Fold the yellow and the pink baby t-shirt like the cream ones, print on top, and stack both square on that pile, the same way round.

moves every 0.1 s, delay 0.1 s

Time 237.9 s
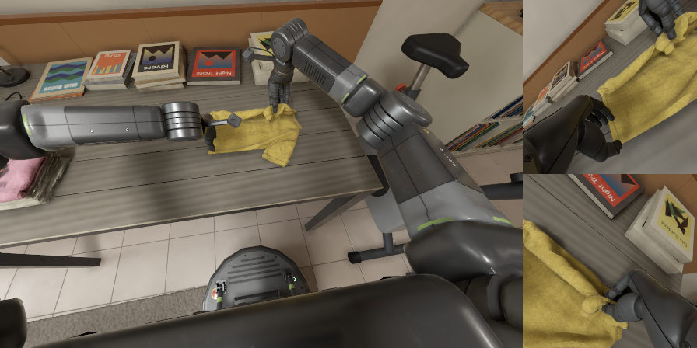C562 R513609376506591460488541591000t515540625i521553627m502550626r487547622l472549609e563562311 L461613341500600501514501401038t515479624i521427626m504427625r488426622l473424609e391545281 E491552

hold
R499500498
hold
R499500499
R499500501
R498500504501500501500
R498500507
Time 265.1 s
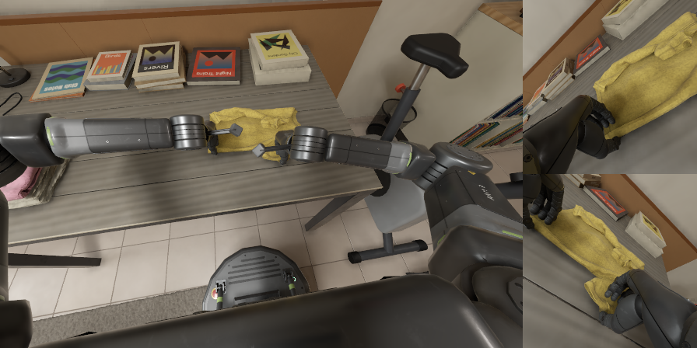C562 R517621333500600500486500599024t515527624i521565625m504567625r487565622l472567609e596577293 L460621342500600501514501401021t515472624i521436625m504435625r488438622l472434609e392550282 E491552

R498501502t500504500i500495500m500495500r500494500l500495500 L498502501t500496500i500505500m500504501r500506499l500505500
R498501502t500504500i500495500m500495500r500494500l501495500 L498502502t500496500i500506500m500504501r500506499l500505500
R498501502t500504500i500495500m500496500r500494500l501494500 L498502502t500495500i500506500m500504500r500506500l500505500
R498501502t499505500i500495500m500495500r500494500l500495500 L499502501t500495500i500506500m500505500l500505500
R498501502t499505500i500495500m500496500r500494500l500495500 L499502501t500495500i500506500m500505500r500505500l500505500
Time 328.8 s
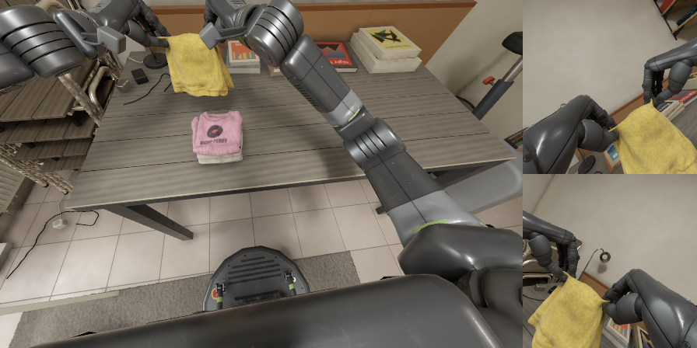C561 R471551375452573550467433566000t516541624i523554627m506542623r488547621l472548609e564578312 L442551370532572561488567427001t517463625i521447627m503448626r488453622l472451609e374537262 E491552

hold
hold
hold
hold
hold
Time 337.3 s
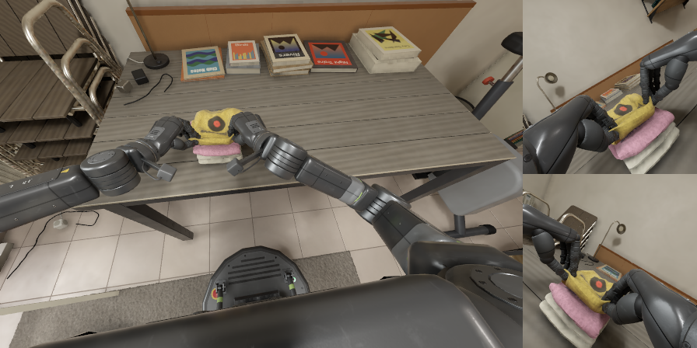C561 R481600338460583539465447577000t516541624i523554627m506542623r488547621l472548609e579609286 L452600335531583547483553417001t517463625i521447626m503448626r488453622l472451609e368563249 E491552

hold
hold
hold
hold
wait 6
R501500499499500500500t504532483i496476489l500501500 L501500498499500500500t503463481i497525488r500499500
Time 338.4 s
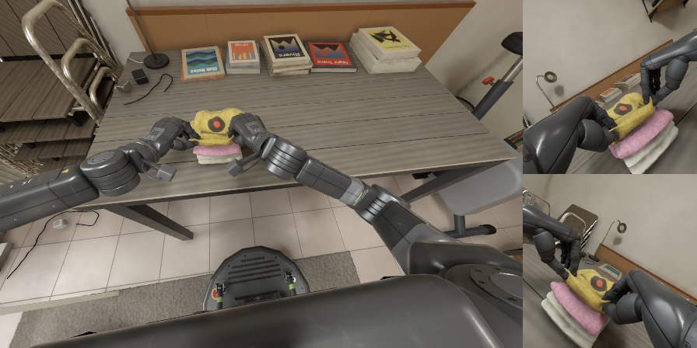C561 R481600338460583539465447577000t516541624i523554627m506542623r488547621l472548609e579609286 L452600335531583546483553417001t517463625i521447626m503448626r488453622l472451609e368563249 E491552

R501500498498500500500t502521490i497485494m499503500r499506501l498506501 L501500497498500501500t501474489i499515494m501504497r499494500l499495501
R501499497497500499500t500499498i498503498m499517503r499513501l498516501 L501499497497500501500t499497497i500496498m501490499r499485501l499486501
R501499496496500498500t499482500i499516499m499528503r500523501l500522500 L502499497495500501500t498514500i499484500m501483500r499477500l500479501
R501499495495500497500t499478501i500517499m499524503r500518500 L502499496494500501500t498517500i499482499m501486499l501484500
R501499495494500497500t500480502i500517499m499518500r501509499 L502499495493500502500t498517500i499483499m501487500r501490499
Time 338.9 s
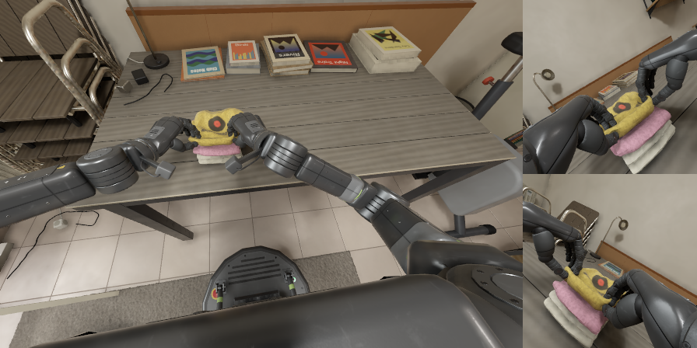C561 R481599337462586535464452580014t515533623i521563626m505562625r487564623l471567610e578608287 L453599334530586542482548414017t516469624i522437626m504436625r486435622l471434610e368562250 E491552

R501498495493500497500t500492501i500507499r500505499l501505499 L501499495493500502500t499506500i499493499m500494500r501495500l501494499
R501498495493500497500t500499500i500501499m500503500 L502499494493500502500i500499500r501498500
R501499494493500497500i500498500r500503500 L502499494493500501500
R501499493493500497500 L502498493493500501500m500501500
R501498493493500497500m500499500 L502498493493500502500i500501500
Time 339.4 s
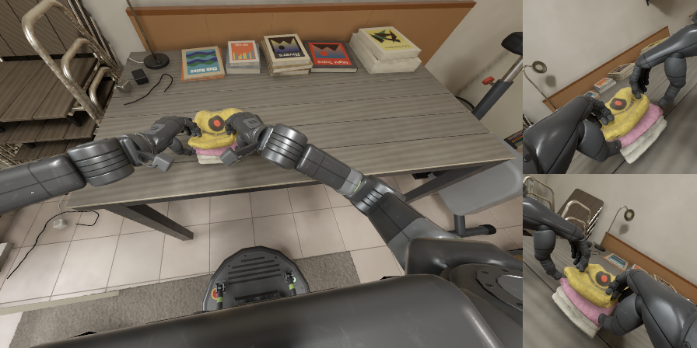C561 R481599334467592523462465586036t515521624i521573625m504573625r487572622l472574609e575605292 L453598331528591530481536409036t515479624i521428626m504428625r488428622l472426609e368556252 E491552

R501497493494500497500 L502498493492500502500
R502496493494500497500 L502497493492500502500
R502495493493500497500 L502495493493500501500
R501492494494500498500 L502492494494500501500e501484504
R501489494495500498500e491488514 L502488495495500501500
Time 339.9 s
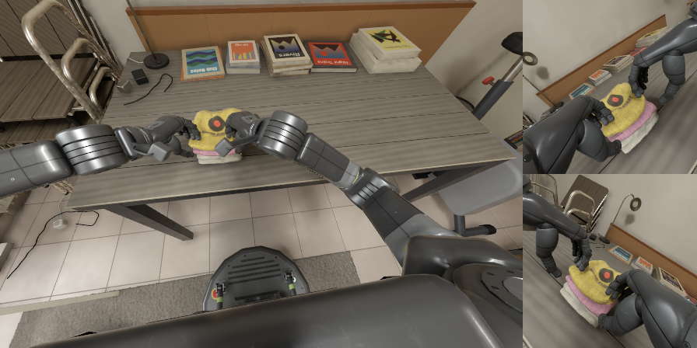C561 R482596330471595512460477589036t515522624i521572625m504572625r487572622l472574609e571602296 L453596327526595518480524405036t515479624i521428626m504428625r488428622l472426609e369551254 E491552

R501484496497500498500 L502484496496500502500
R501480497498500499500 L502480496497500501500
R501478499 L501477498
R501478500499500500500 L501477501
R501485501 L501486501
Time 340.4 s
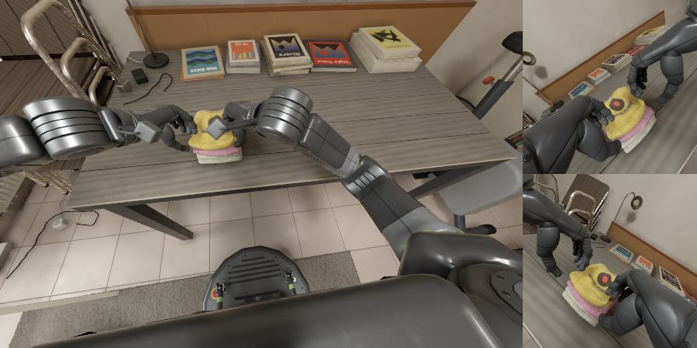C561 R482586329473596509460481590036t515522624i521572625m504572625r487572622l472574609e567596302 L454586326524596514480519404036t515479624i521428626m504428625r488428622l472426609e369545254 E491552

hold
L501500499
R501501499
hold
R502499502500500499500 L499499500
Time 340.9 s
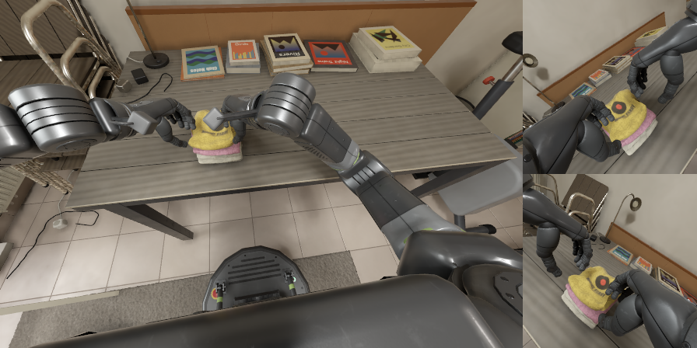C561 R482585329473596508460481590036t515522624i521572625m504572625r487572622l472574609e566595302 L454584326524596514480519404036t515479624i521428626m504428625r488428622l472426609e369544254 E491552

R504495507499501498500 L497496501500499501500
R506490513498503497500 L493491503
R509485519497504496500 L489486505500498502500
R511483525496505494500 L486484506500497503500
R512482531495505493500 L484482508499496503500
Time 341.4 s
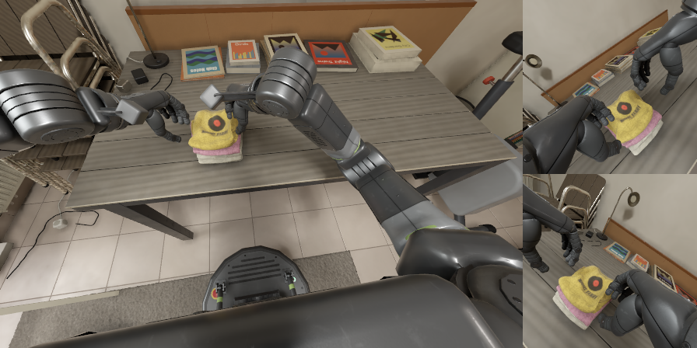C561 R485579337480598505464487592036t515522624i521572625m504572625r487572622l472574609e564588307 L449579328521597515482519403036t515479624i521428626m504428625r488428622l472426609e369542253 E491552

R511486533495506493500 L483485508499496503500
R511490534495506494500 L482488510499496503500
R510493535494506494500 L482491510499496503500
R509495536494506494500 L482491511499497503500
R509496537494506494500 L482492511499497503500
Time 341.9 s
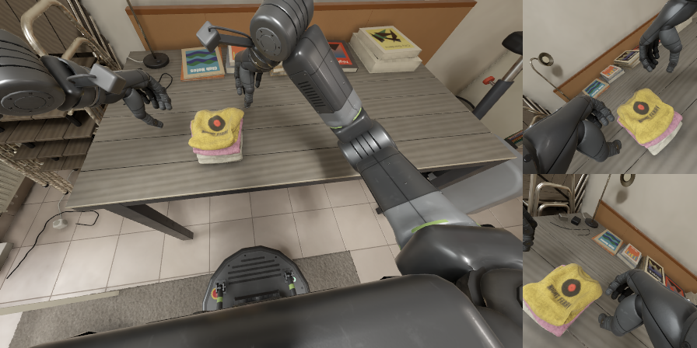C561 R491574354491600496472501596036t515522624i521572625m504572625r487572622l472574609e560577313 L439573333516598514488516402036t515479624i521428626m504428625r488428622l472426609e368539252 E491552

R508498537494506494500e491471509 L482494511498497503500e502491501
R508498538494506494500e494464510 L482495512498497503500
R507498539494506495500e495458509 L482495513498497503500
R507499539494506496500e492457508 L482497513497497503500
R506499536495505496500e487460505 L484497513497497503500
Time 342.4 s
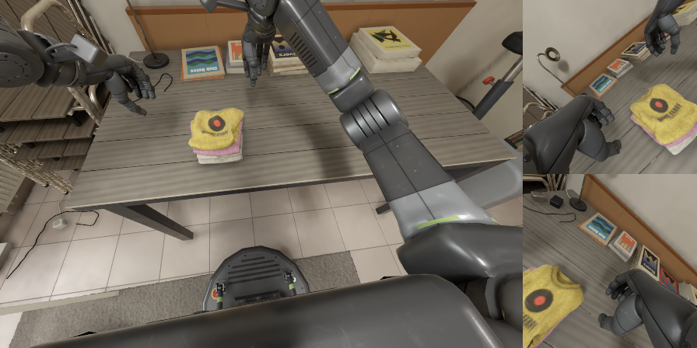C561 R494573373500599485483515597036t515522624i521572625m504572625r487572622l472574609e556560317 L430570340511599511492511401036t515479624i521428626m504428625r488428622l472426609e369537252 E491552

R505500531496505497500e482468503 L487499511498498503500
R503499524497504498500 L490499508499499502500
R502500514 L494500504499499501500
R501500506500501499500
R502501501 L501500500
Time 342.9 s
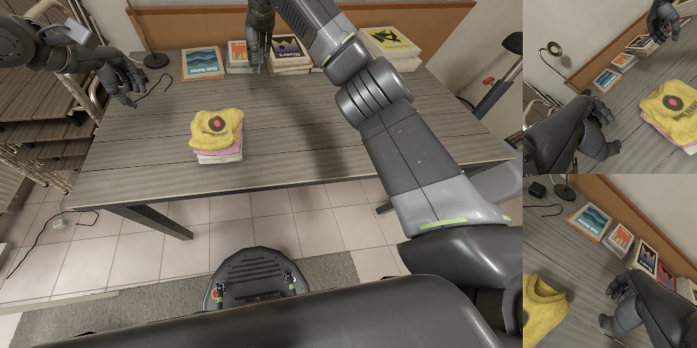C561 R496572383502598479489521597036t515522624i521572625m504572625r487572622l472574609e550551317 L425570344508599508494508400036t515479624i521428626m504428625r488428622l472426609e370536254 E491552

hold
hold
R504500496501500501500t500496500i500503500m500504500r500504500l500504500 L500500498501500501500t500502500i500497500m500497500r500497500l500497500
R508499492502499501500t500491500i500509500m500509500r500509500l501506500 L499499497t500508500i500492500m500491500r500491500l500492500
R514498488504499501500t500486500i500514500m500514500r500514500l500514500 L498498495501499501500t500513500i500487500m500486500r500487500l500487500
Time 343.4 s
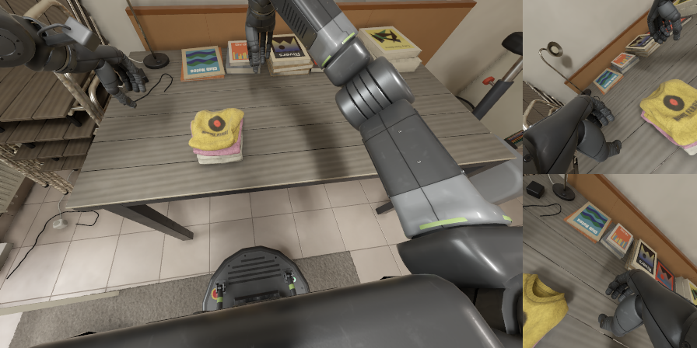C561 R497572382502598481488519597043t515518624i521576625m504576625r487576622l472578609e552552317 L424570343507599509494509401041t514481624i521425626m504425625r488424622l472422609e370536254 E491552

R517497484505499501500t500483500i500517500m500516500r500516500l500515499 L498497494501499501500t501517500i500484500m500484500r500485500l500486499
R520496482505499501500t500486500i500514500m500514500r500514500l500513498 L497497493501498501500t501515500i500485500m500486500r500486500l500488497
R522496480506499501500i500508500 L497497492502498501500t500510500m500491500
R523496479506499501500l500503499 L496497492l500496499
R523496478506498501500 L496497492502499501500
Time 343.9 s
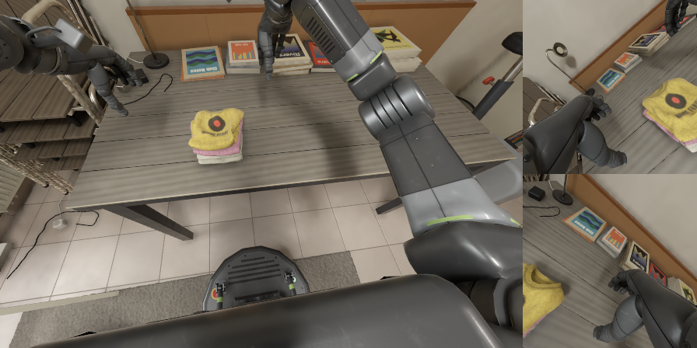C561 R506570374501600491486509599080t515500624i521594625m504594625r487595622l472595607e567559316 L422568341505599511497511401080t515501625i521406626m504406625r488406622l473407608e368536250 E491552

R523495479506498501500 L496497492501498501500
R523495479506498501500 L496497492501498502500
R523496480506499501500 L496497493501498502500
R523496479506499501500e529501490 L496497493502499501500
R523495479506498501500 L496497492502498501500
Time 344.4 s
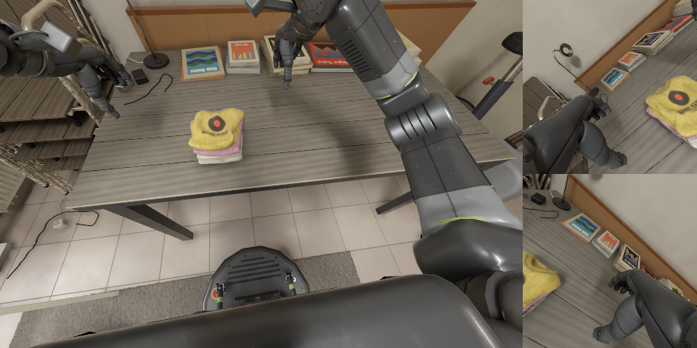C561 R516568366500600501484499599080t515499624i521594625m504595625r487595622l472595607e579563313 L420566338503599513499513401080t515501625i521406626m504406625r488406622l472404607e367537248 E491552

R523495479506498501500 L496496492
R522496480505498501500 L496497492501498502500
R522496480505499501500 L496497493
R521497481505499501500 L496497493502499501500
R519497483505499501500 L497497494502499501500
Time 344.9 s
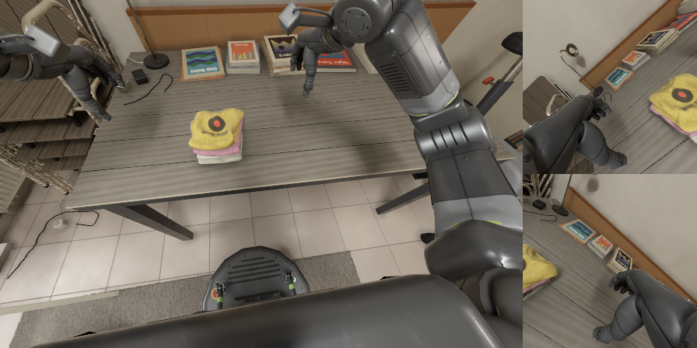C561 R527565355497599513481487597080t515499624i521594625m504595625r487595622l472595607e596565304 L417564334501599516501516401080t515501625i521406626m504406625r488406622l472404607e366537243 E491552

R515498486504499501500 L497498495
R511498490503499501500 L498499496500499501500
R506500495
R502500498
hold
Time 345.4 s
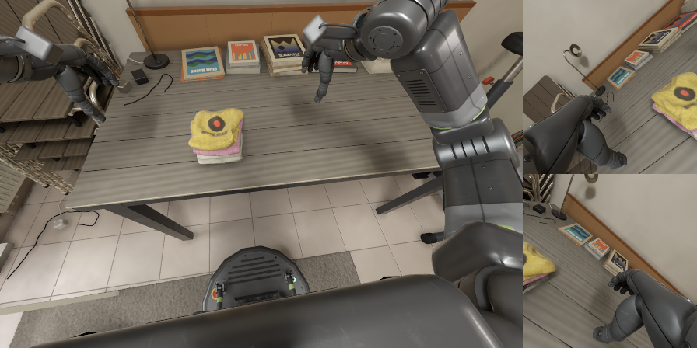C561 R532564351496598517480483596080t515499624i521594625m504595625r487595622l472595607e602566300 L416564333499599517503517402080t515501625i521406626m504406625r488406622l472404607e365537242 E491552

hold
hold
hold
R501501499
hold
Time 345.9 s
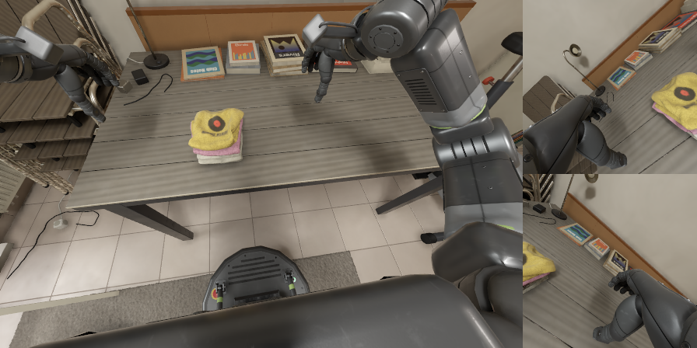C561 R532564351496599517480483596080t515499624i521594625m504595625r487595622l472595607e602566300 L416564333499599517503517401080t515501625i521406626m504406625r488406622l472404607e365537242 E491552

hold
hold
hold
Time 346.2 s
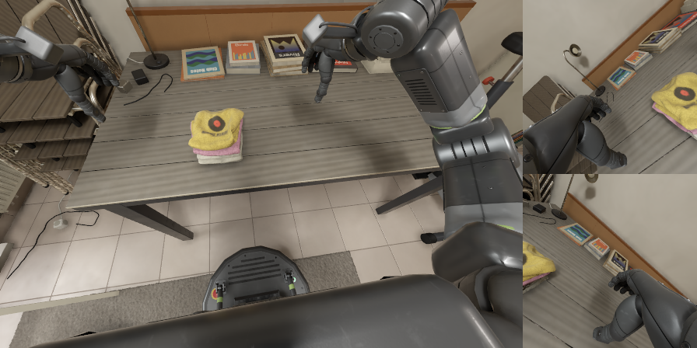C561 R532564351496599517480483596080t515499624i521594625m504595625r487595622l472595607e602566300 L416564333499599517503517401080t515501625i521406626m504406625r488406622l472404607e365537242 E491552

hold
hold
hold
hold
hold
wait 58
done
